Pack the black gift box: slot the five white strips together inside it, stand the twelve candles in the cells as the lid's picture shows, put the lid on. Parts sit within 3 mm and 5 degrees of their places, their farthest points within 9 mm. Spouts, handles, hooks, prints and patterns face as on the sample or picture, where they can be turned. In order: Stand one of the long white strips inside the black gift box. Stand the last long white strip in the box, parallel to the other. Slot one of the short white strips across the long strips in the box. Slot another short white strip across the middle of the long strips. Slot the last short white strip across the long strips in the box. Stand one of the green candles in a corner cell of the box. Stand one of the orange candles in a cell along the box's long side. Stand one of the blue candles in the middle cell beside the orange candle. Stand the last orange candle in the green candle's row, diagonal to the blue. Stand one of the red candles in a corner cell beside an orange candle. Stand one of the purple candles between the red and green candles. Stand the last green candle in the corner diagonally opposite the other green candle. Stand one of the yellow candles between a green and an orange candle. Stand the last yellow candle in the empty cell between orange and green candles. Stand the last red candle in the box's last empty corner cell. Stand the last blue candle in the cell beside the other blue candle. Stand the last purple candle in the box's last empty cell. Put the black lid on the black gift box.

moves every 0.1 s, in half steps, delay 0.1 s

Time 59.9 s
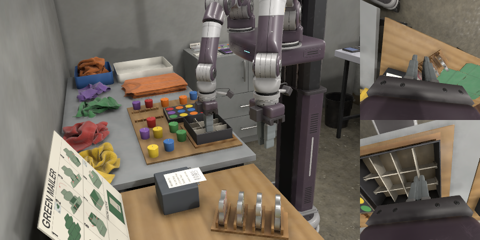C524 R513649553500600499526499403001e531535591 L551623470501600500545500411016e563507506

R499526503
R499530503
R498522501
hold
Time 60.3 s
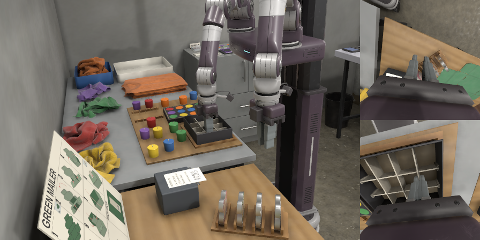C524 R513652553500600500526500403002e531538591 L551623469501600500545500411016e563507506

R499510503
hold
hold
R499510503500500500515
hold
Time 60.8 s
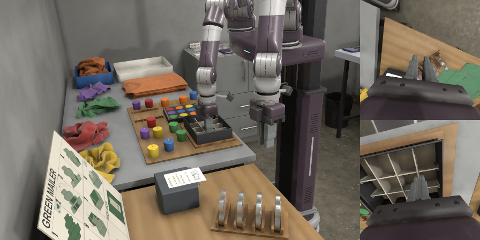C524 R513652553500600499526500403001e531538591 L551623470501600500545500411016e563507506

hold
hold
R503496501
hold
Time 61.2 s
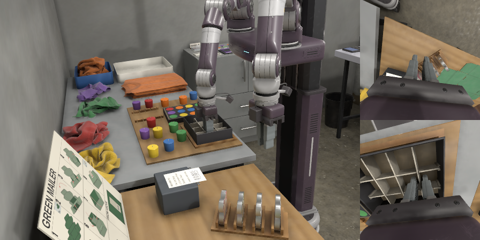C524 R513654553500600500526500403016e530539591 L550623469501600500545500411016e563507506

hold
hold
R501478502500500500540
R499456504
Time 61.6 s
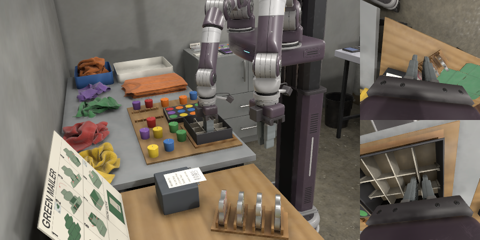C524 R513654553500600500526500403016e531539591 L551623469501600500545500411016e563507506

R490444512
R476442521
R455454535
R436474548
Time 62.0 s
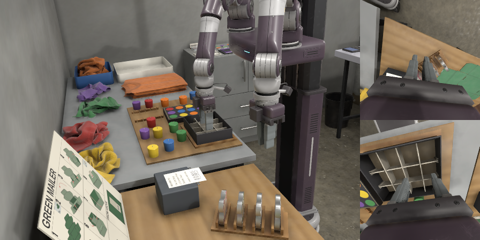C524 R510643555500600499526499403056e529529593 L551623469501600500545500411016e563507506

R427488556
R427496556
R428502555
R432508554
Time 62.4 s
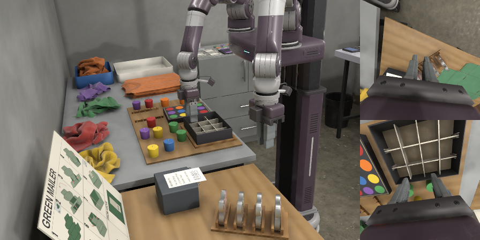C524 R495639566500600499526499403056e519526600 L550623469501600500545500411016e563507506

R445510543
R462510531
R481506517
hold
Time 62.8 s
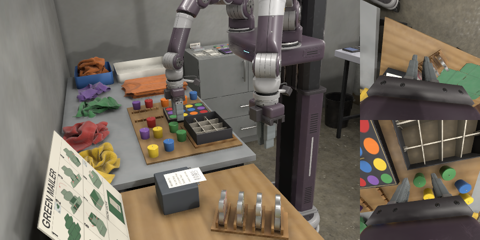C524 R483642575500600500526500403056e511528606 L550623469501600500545500411016e564507506

hold
hold
hold
hold
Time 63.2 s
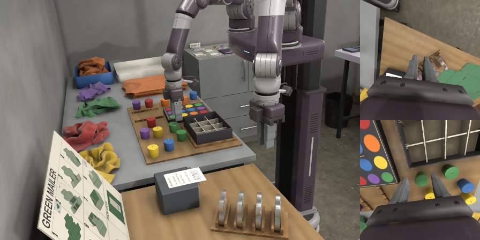C524 R482642576500600500526500403056e511528606 L551623469501600500545500411016e564507506

hold
R501516502
R500532500
R500532500
R501522502
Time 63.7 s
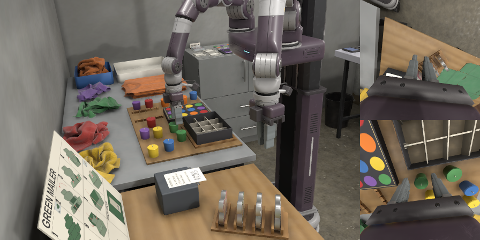C524 R482647576500600500526500403056e510532605 L551623469501600500545500411016e564507506

R501512504
hold
hold
hold
R501498502500500500460
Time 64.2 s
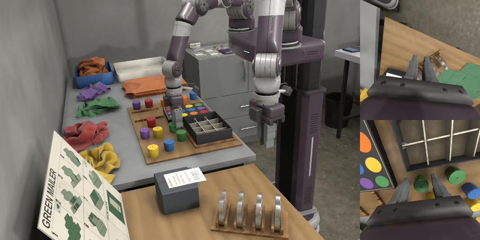C524 R482649576500600500526500403056e510535605 L551623469501600500545500411016e564507506

R501498502500500500460
R501498502500500500460
R503498501500500500490
R503488501500500500490
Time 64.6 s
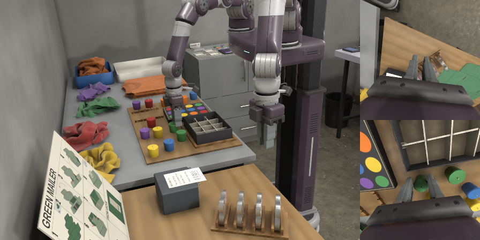C524 R482649576500600500526500403039e510535605 L550623469501600500545500411016e564507506

R501468504500500500490
R503448503500512500500
R507438502500532500500
R518442502500548500500
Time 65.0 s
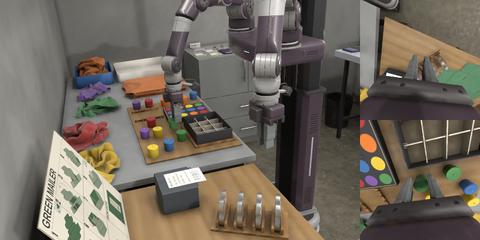C524 R482643576500600500522500402039e511529606 L550623469501600500545500411016e564507506

R534456505500556500500e516450497 Le499504498
R549474506500562500500
R557492505499562498500
R557504505499554498500
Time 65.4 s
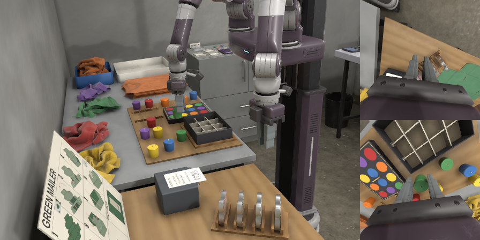C524 R489634576499600500481500402039e515518606 L551623470501600501545500411016e564507506

R551510505500542500500
R537508504500526500500
R518504502
R503500503500502500500
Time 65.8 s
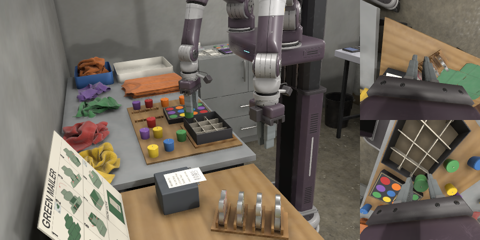C524 R499635576499600500451499413039e520516603 L551623469501600500545500411016e563507506

R499498504
hold
hold
hold
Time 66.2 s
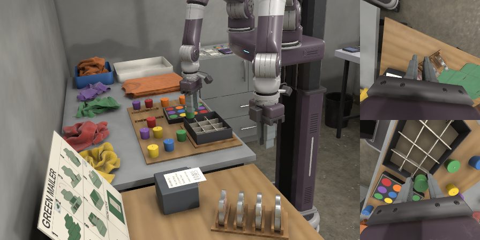C524 R500635577499600500450500413039e520517603 L550623469501600500545500411016e563507506

hold
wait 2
R501512502
R501526502499502498500
R501534504
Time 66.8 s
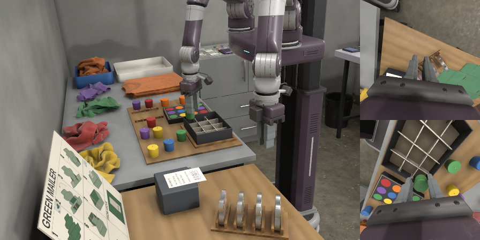C524 R500637577500600500450500413039e520518603 L551623469501600500545500411016e563507506

R501534502500500500500
R501532502
R501528502
R501522504
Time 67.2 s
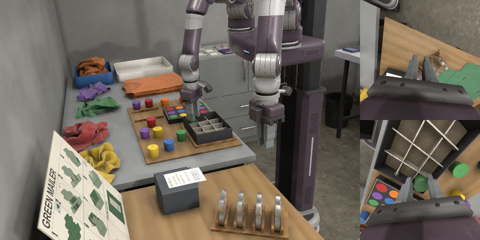C524 R500645577501600500450501414039e518524601 L550623469501600500545500411016e563507506

R501514502
R503506501
hold
hold
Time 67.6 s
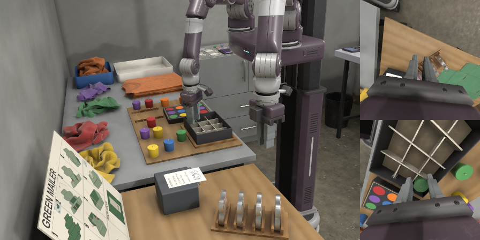C524 R500648577500600500450500414039e518528601 L551623469501600500545500411016e563507506

R501500504500500500510
R501500504500500500503
hold
hold
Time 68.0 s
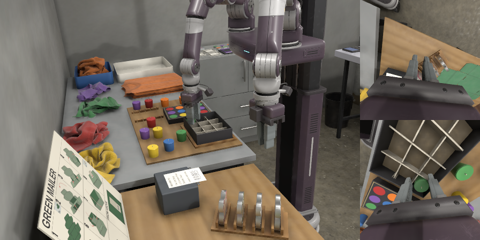C524 R500648577500600500450500414042e518528601 L551623469501600500545500411016e563507506

hold
hold
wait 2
R501478502
R500458506
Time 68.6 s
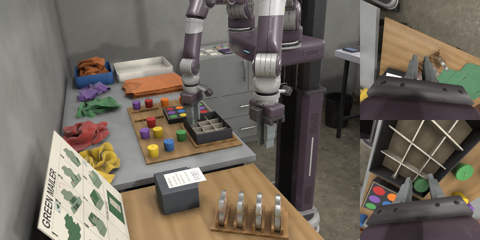C524 R500648577500600500450500414042e518528601 L551623469501600500545500411016e563507506

R497458533500498500500
R494468561500494500500
R489480582500490500500
R487492596500484500500
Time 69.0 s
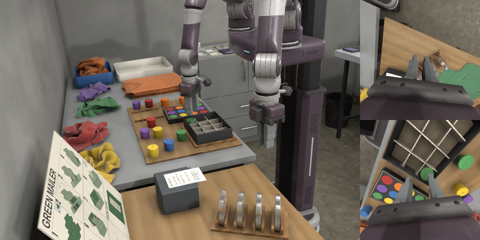C524 R498640585500600500452500412042e517519605 L551623469501600500545500411016e563507506

R487498600500480500500
R487500600502478499500
R487500600502478499500
R487498600500478500500
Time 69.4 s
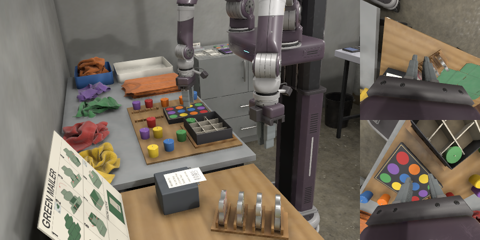C524 R495639607500600500466500406042e510515616 L550623469501600500545500411016e563507506

R487500600500476500500
R488500602501476502500e459496563 Le500504500
R488500602500476500500e454496567 Le501502502
R487502600500478500500e460502574
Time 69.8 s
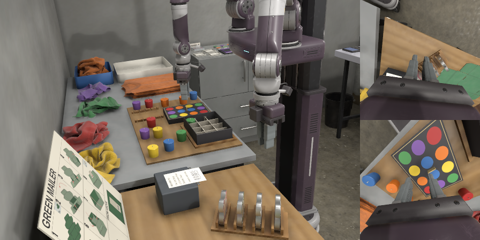C524 R492639628499600500483500401042e502513630 L551623469501600500545500411016e564507506

R484504597500480500500e470504583
R484506593500482500500e478506580
R489510576502488499500e483510566
R492510556502494499500e489512546
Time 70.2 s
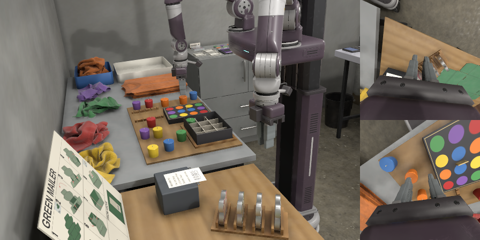C524 R490641648500600499497499400042e494513648 L550623470501600500545500411016e564507506

R496506529e494508525
R499502509501498502500e496504508
hold
R500500500500500500500
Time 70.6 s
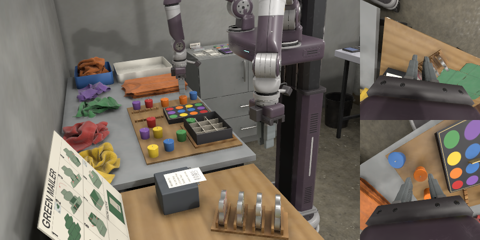C524 R489642654500600500500500400042e492515654 L550623469501600500545500411016e564507506

hold
hold
hold
R503516501500500500514
R502532499
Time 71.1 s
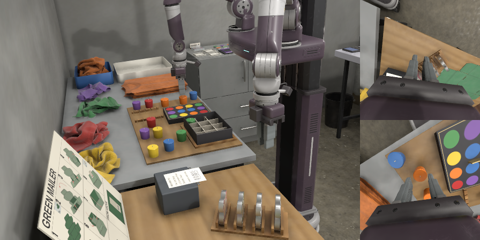C524 R489642654500600500500500400042e492515654 L550623469501600500545500411016e564507506

R502532499
R501524502
R503512503
hold
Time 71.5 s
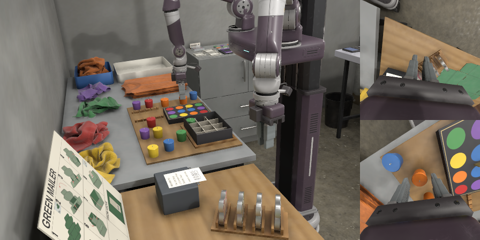C524 R489649653500600500500500400056e490521653 L550623469501600500545500411016e564507506

hold
R501500502500500500460
R501500502500500500460
R501500502500500500460
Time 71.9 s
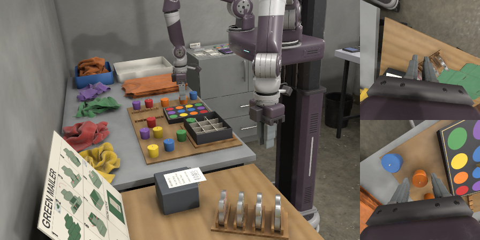C524 R489649653500600500500500400056e490522653 L551623469501600500545500411016e564507506

R501500502500500500490
R501488502500500500490
R501468502500500500490
R505448496
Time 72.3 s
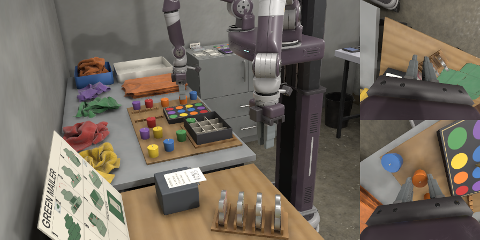C524 R489648653500600500500500400039e490521653 L550623469501600500545500411016e564507506

R510432486500498500500
R517438464500494500500
R528458435500492500500
R536476415500492500500
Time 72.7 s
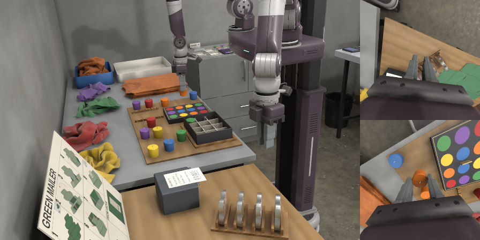C524 R491636649500600500502500400039e496509650 L551623470501600500545500411016e564507506

R539490407500492500500
R539496406497492499500
R537498406497490499500e541500419 Le501500502
R537498406497490499500
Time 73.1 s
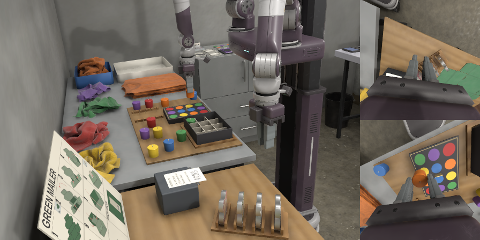C524 R499633630500600501508501400039e504506631 L550623469501600500545500411016e564507506

R536498404498490501500
R538496404498488501500e567504444 Le499502498
R537494402500490500500e565506451
R538496404500490500500e557508450
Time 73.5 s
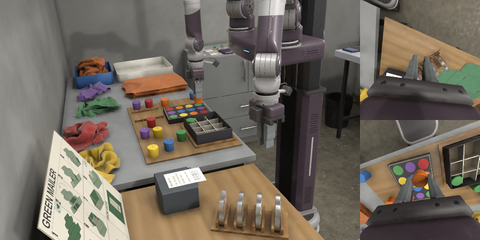C524 R507633609500600500516500401039e515507616 L550623469501600500545500411016e564507506

R540498405498490501500e550510448
R541502407497492499500e546514452
R539504407497492499500
R536508417
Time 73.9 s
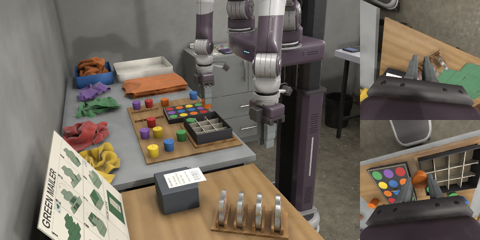C524 R515633588499600500522500402039e527509605 L551623469501600500545500411016e564507506

R528510437499496498500
R518508462
R509504484
R504498499498500501500
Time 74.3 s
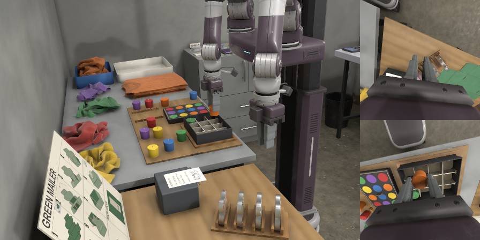C524 R521635574500600501525501403039e533514598 L551623469501600500545500411016e564507506

R501498502
hold
hold
hold
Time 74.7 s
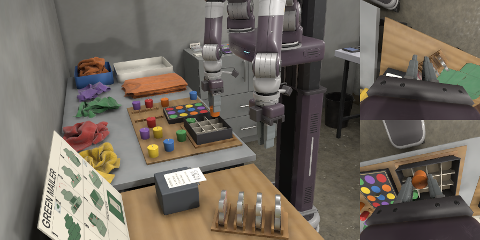C524 R522635573500600500525500403039e533514598 L551623469501600500545500411016e564507506

hold
R501512504
R503526503
R503534503
R501536504
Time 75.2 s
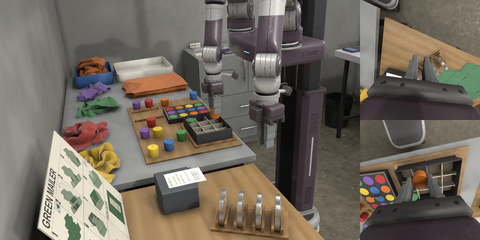C524 R522638573500600500525500403039e533516597 L551623469501600500545500411016e564507506

R501534502
R501528504
R501520502
R501514502
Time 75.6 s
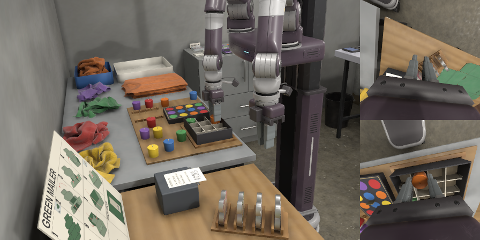C524 R522646574500600500525500403039e532523595 L550623469501600500545500411016e564507506

R501506502
hold
hold
R501498502500500500510
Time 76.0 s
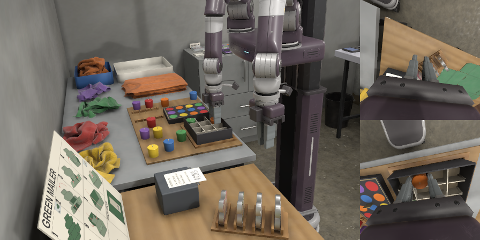C524 R522648574500600500525500403039e532525595 L551623469501600500545500411016e564507506

R503498501500500500507
hold
R501498504
hold
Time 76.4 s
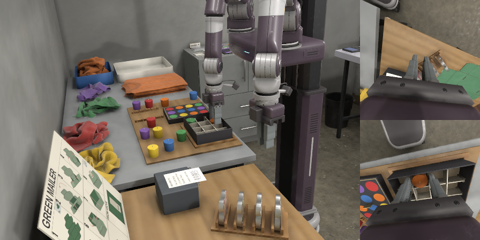C524 R522648574500600500525500403046e532525594 L551623469501600500545500411016e564507506

hold
hold
R501478502
R500458506
R495458534
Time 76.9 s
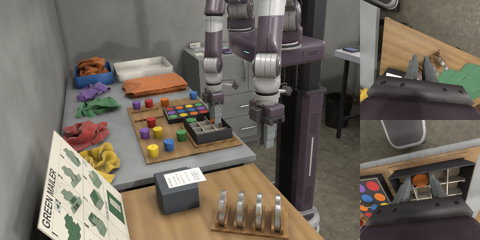C524 R522646574500600500525500403046e532523595 L550623469501600500545500411016e564507506

R487468566
R481482590
R479492603
R479498607
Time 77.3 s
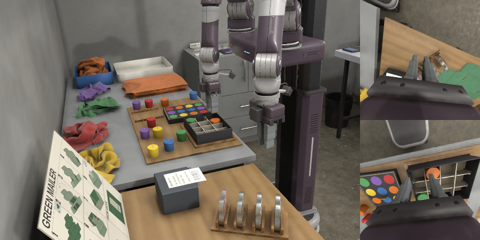C524 R519640586500600500526500403046e528515602 L551623469501600500545500411016e564507506

R478500605
R481500607e445496547 Le499500498
R481500607500500500500
R478500605
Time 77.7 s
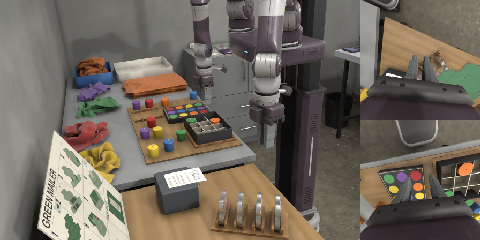C524 R514639608500600500525500403046e517512612 L551623469501600500545500411016e564507506

R479500607
R479500607
R479502607
R478500605
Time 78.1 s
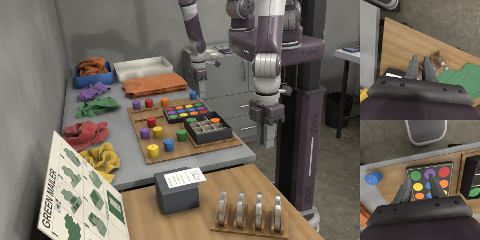C524 R509639631500600499526499403046e505512629 L551623469501600500545500411016e564507506

R479500607
R479504607
R479508603
R483512583
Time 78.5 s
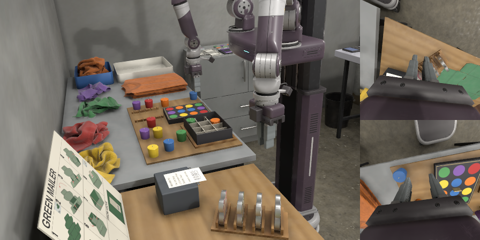C524 R505640654500600499526499403046e497513654 L551623469501600500545500411016e564507506

R487512560
R494508532
hold
R501500502500500500500
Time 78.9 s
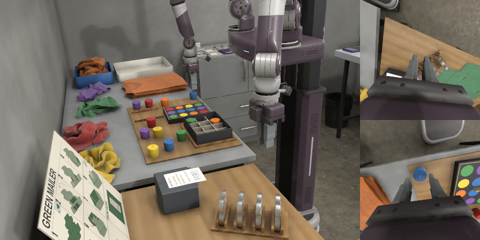C524 R502642667500600499526499403046e496515668 L551623470501600500545500411016e564507506

hold
hold
hold
hold
